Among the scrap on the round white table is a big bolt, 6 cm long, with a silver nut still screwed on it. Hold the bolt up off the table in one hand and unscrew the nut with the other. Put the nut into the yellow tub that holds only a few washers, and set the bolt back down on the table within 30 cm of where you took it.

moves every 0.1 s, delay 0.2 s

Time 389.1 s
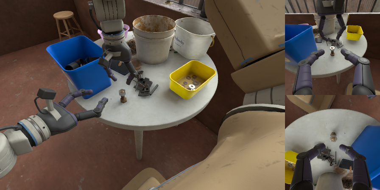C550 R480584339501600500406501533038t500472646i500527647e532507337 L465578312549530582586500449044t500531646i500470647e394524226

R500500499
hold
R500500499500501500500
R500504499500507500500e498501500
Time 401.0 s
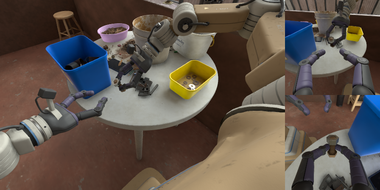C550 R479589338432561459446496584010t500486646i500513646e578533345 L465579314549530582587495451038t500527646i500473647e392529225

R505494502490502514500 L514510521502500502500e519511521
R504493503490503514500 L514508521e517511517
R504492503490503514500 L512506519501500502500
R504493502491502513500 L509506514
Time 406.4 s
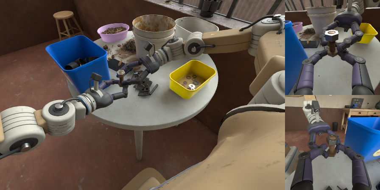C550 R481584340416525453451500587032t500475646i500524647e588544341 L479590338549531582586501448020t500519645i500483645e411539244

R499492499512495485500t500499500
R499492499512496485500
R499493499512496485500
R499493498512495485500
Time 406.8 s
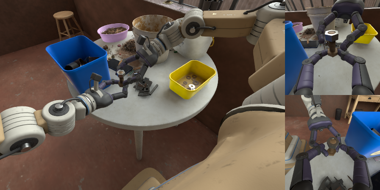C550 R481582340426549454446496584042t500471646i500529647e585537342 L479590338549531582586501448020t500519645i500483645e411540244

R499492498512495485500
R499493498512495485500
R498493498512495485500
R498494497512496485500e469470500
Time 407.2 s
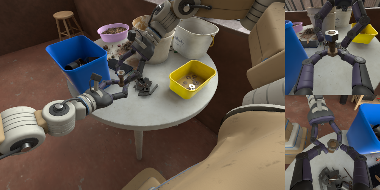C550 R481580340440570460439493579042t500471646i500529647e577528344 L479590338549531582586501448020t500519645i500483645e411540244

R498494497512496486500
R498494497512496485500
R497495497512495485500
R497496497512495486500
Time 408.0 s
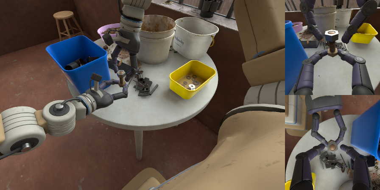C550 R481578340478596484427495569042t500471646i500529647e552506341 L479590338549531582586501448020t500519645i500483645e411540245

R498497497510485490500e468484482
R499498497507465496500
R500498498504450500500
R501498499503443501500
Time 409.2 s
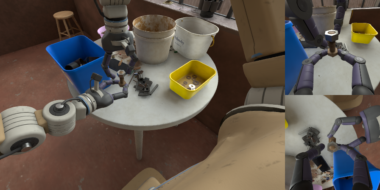C550 R480577340495600498413495450042t500471646i500529647e537493330 L479590338549531582586501448020t500519645i500483645e411539245

hold
R500498498500501500500t500506500i500494500
Rt500512500i500488500
Rt500512500i500488500
Rt500503499i500496499
Rt500506497i500489496
Rt500513494i500480491
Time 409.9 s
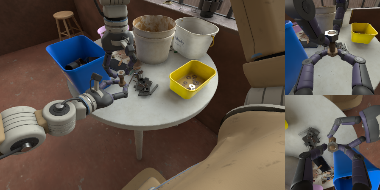C550 R480577340495600498413495451025t500480646i500521647e537493330 L479590338549531582586501448020t500519645i500483645e411539245

Rt500518493i500475489
R500498498500495500500t500517493i500477490
R500498498501490500500t500518493i500476490
R500498498501482500500e497502501
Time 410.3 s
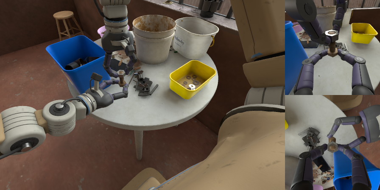C550 R480577340495600498413495451022t500481645i500519646e537493330 L479590338549531582586501448020t500519645i500483645e411539245

R501498499501475501500e498505504
R500498499502467501500t500517493i500475489
R500498499502460501500
R500497498502456501500e497501500
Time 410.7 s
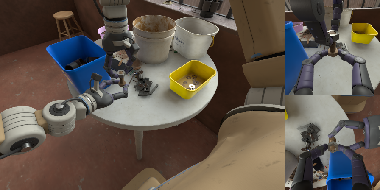C550 R480577340496600498426495432021t500481645i500519646e537494330 L479590338548531582586501449020t500519645i500483645e411540245

R500497498502458501500
R500498499502473500500
R500498499501490500500
R500498498
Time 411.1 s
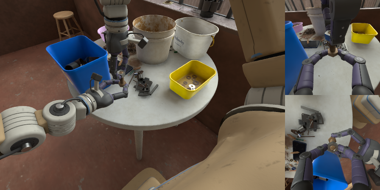C550 R480577340495600497476496403021t500481645i500519646e537494330 L479590338549531582586501449020t500519645i500483645e411540245

hold
R500498498501499500500t500515494i500477491
R500498499501492500500t500513495i500480492
R500498499501484500500t500511496i500483494
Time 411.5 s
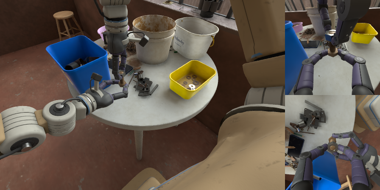C550 R480577340495600498485497401021t500481645i500519646e537494330 L479590338549531582586501448020t500519645i500483645e411540245

R500498499501474501500t500510497i500484495e498503502
R500498498502465501500i500486495
R500498499502454501500t500509497e498502501
R500497498503446501500i500487496
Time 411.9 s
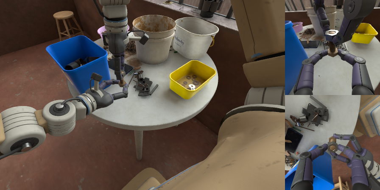C550 R480577340495600498506498400022t500481645i500519646e537494330 L479590338549531582586501448020t500519645i500483645e411540245

R500498498503443501500e497502501
R500498498503442501500i500488496
R500498499503441502500t500508497e497503501
R499498498503442502500
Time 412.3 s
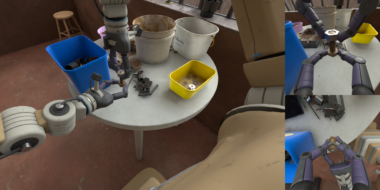C550 R480576339496600498570502429022t500481646i500519646e537493330 L479590338549531582586501448020t500519645i500483645e411540245

R500498498503443501500e497502501
R500497498503441501500
R500498499502442502500e498502501
R500498498502440502500e498502501
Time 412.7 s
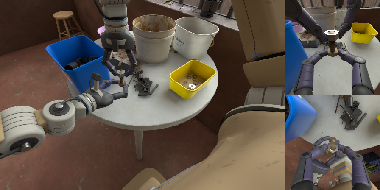C550 R480576339496600498600504505022t500481646i500519646e537493329 L479589338549531582586501449020t500519645i500483645e411539245

R500498498503441502500e497504503
R500498498503443501500
R500498498502449501500i500488496
R500498498502458501500
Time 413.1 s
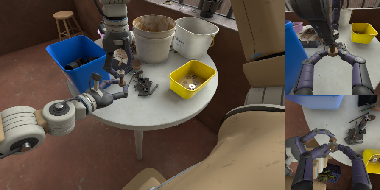C550 R480576339496600498564505577022t500481646i500519646e537494330 L479590338549531582586501448020t500519645i500483645e411539245

R500498499501475501500
hold
hold
hold
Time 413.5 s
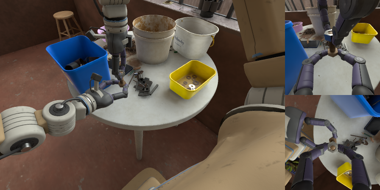C550 R480576339496600498510503599022t500481646i500519646e537492329 L479590338549531582586501448020t500519645i500483645e411540245

Rt500504499i500494499
R500498498500502500500t500501500i500499500
R500498498500508500500t500498500i500502500
R500498498500516500500t500496500i500504500
R500499499499532499500t500492500i500508500
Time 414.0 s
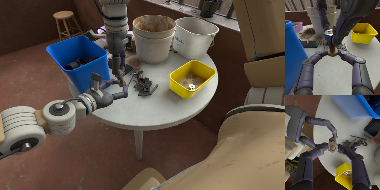C550 R480576339496600497510503599023t500480646i500520646e537492329 L479590338549531582586501448020t500519645i500483645e411540245

R500499499498548498500t500492500i500508500
R500499498497557498500t500495500i500505500
R501498498498557498500
R501498498498558498500
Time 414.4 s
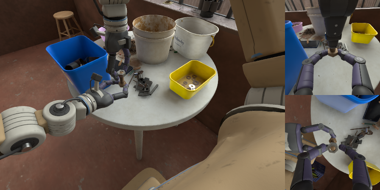C550 R480576339496600498551504586037t500473646i500526647e537494330 L479590338549531582586501448020t500519645i500483645e411540245

R500499499498559498500e497503501
R500499499498559499500
R500498498498559499500e497499498
R500499498498558498500
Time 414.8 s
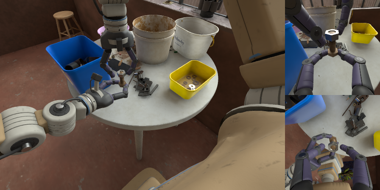C550 R480576339496600497598504521041t500471646i500528647e537497332 L479590338549531582586501448020t500519645i500483645e411540245

R500498498498558498500e496500499
R500499498498558499500e497500500
R500498498499558499500e498499499
R500499499498558499500e497501500
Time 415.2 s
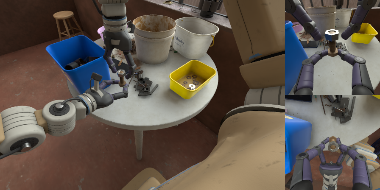C550 R480576339496600498581501441041t500471646i500528647e536497332 L479590338549531582586501448020t500519645i500483645e411539245

R500498499498558499500e497500499
R501498499498558499500e497501500 Li500530486
R501499498498558498500e496503501
R500499498498558499500e496501500
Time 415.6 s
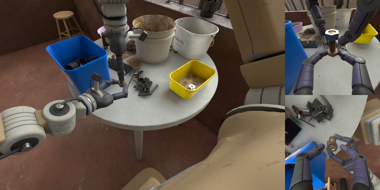C550 R480576339496600498511499401041t500471646i500528647e537496332 L479590338549531582586501448020t500519645i500483645e411540245

R500499498498559499500
R500498498499558499500e497500499
R500498499498559499500e497500498
R500498498498558499500e497498497
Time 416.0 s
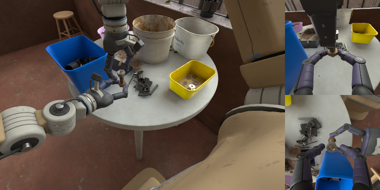C550 R480576339496600499434497425041t500471646i500528647e536497332 L479590338549531582586501448020t500519645i500483645e411540245

R500499498498558499500
R500498498499558499500e497499499
R500499499499555499500
R500498499499541500500
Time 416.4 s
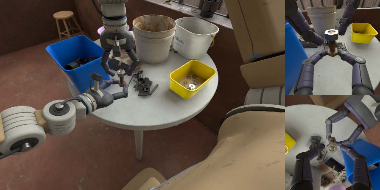C550 R480576339497600499400497499041t500471646i500528647e536496332 L479590338549531582586501448020t500519645i500483645e411539245

R500499499500525500500
R500498498500512500500
hold
hold
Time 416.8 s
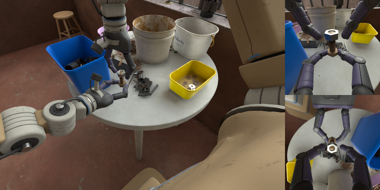C550 R480576339497600499417498556041t500471646i500528647e536497332 L479590338549531582586501448020t500519645i500483645e411540245

R501499499
hold
R502500499
R502500500t500506500i500494500
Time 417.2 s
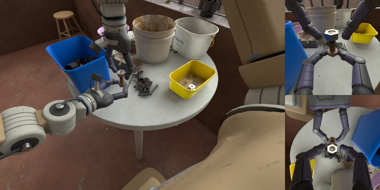C550 R480576339497600499419498559041t500471646i500528647e536497332 L479590338549531582586501448020t500519645i500483645e411540245

R502499500500501500500t500512500i500488500
R501499499t500512500i500488500
Rt500503499i500496499
Rt500505498i500491497
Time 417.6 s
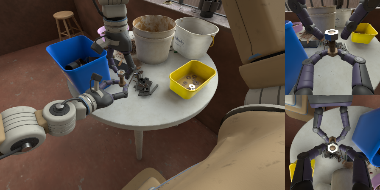C550 R481576340497600499419498559031t500476646i500524647e536498333 L479590338549531582586501448020t500519645i500483645e411540245

Rt500508496i500486494
R500498498500498500500i500487496
R500498498501492500500t500509497i500487496
R500498499501484500500t500507498i500490497e497496496
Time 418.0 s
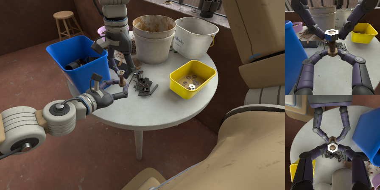C550 R481576340497600499420498559024t500480646i500520646e536498333 L479590338549531582586501448020t500519645i500483645e411540245

R500499499501475500500t500503500i500496499
R500498498501466500500t500501500i500497500
R500498498501455501500i500497499
R500498498502448501500t500502499i500495498e498493494
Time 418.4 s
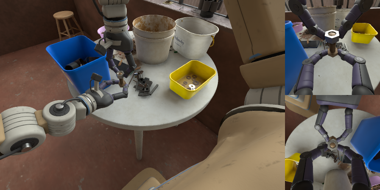C550 R481576340497600499409498541020t500482645i500518646e536496332 L479590338549531582586501448020t500519645i500483645e411540245

R501499498502444500500t500503499i500493498
R501498497502442500500t500503499i500492498
R501498498502440500500t500505499i500490497e498499498
R501499498502441500500t500505499i500490497e498503502
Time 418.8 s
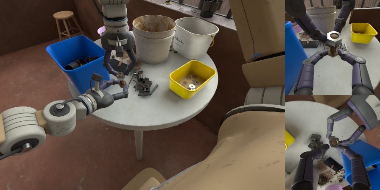C550 R480576340497600500404497473017t500484645i500518646e537494330 L479590338549531582586502448020t500520645i500484645e411540245

R501499498501442500500t500505499i500490497 Li500526488
R502499498501442500500t500504499i500492497e499502501
R502499498502442500500t500495502i500507503
R501499498501463500500t500493503i500511505
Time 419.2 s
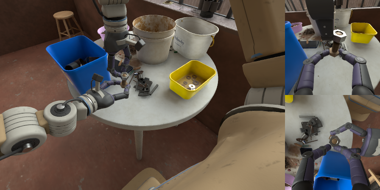C550 R480576340497600499455498410004t500489644i500509644e536493329 L480590338549531582585502448020t500523646i500486644e412540245

R501498498501486500500t500493503i500513505 Lt500474488i500526487
Rt500495502i500507503
Ri500501500
R500497499500500500500t500500501i500497499 L500498499500500500500t500476489i500529485
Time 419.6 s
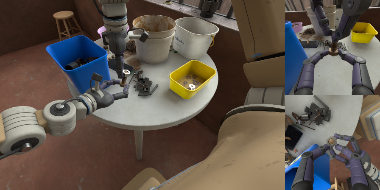C550 R480576340497600499509499400016t500484646i500516647e537492329 L479590338549531582586502448020t500521645i500484646e412539245

R500492498t500501500
R501486498t500503499
R501483498
R500484499t500503499 L500499498
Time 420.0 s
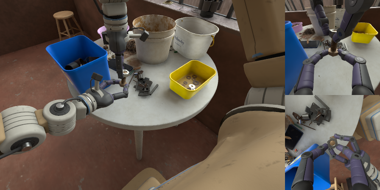C550 R481575340497600499509499400019t500481648i500517647e537492328 L479590338549531582586502448020t500520645i500484646e412539245

R500490499
hold
hold
hold
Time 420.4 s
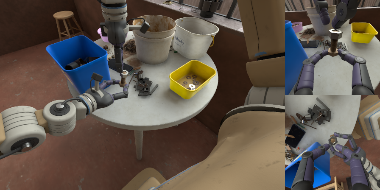C550 R481569340497600499509500400015t500484646i500516647e537490326 L479590338549531582586502448020t500520645i500484646e412539245

hold
R500498499500516500500t500492500i500508500
R500498499499533500500t500486500i500513500
R500499498498547500500
R500499498498554499500i500508500e496507505
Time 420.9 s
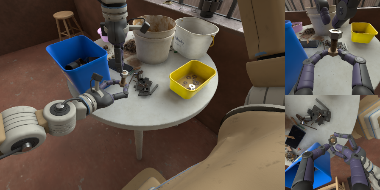C550 R481569340497600499501499400017t500483646i500516647e537490326 L479590338549531582586502448020t500520645i500484646e412539245

R500499498498558499500e495502501
R500498498498558499500
R500498498498558500500e497501500
R500499499498557500500
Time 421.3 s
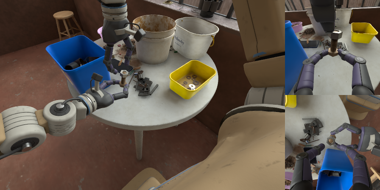C550 R481569340497600499434497425041t500471646i500528647e537492328 L479590338549531582586502448020t500520645i500484646e412539245

R500499499499552499500e497499498
R501499499499543499500
R503503497499526499500
R504508497e501504504
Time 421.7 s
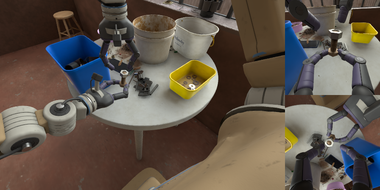C550 R481569340497600499400497495042t500470646i500529647e537492329 L479590338549531582586502448020t500520645i500484646e412539245

R504512498
R502513499
R501511498
R500507498501500500500
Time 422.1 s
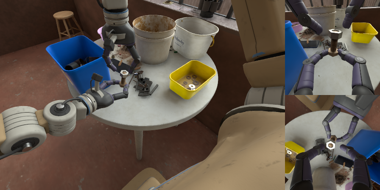C550 R482573340497600499402498518042t500470646i500529647e538493330 L479590338549531582586502448020t500520645i500484646e412540245

R500503498
hold
R500499499
hold
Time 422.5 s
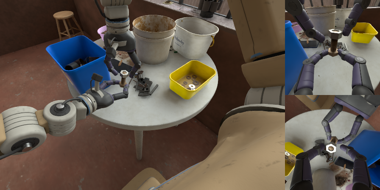C550 R482577340498600500402498517042t500470646i500529647e538495331 L479590338549531582586502448020t500520645i500484646e412540245

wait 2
Rt500512500i500488500
hold
Rt500509500i500491500
Rt500501498i500497498
Rt500504497i500492496
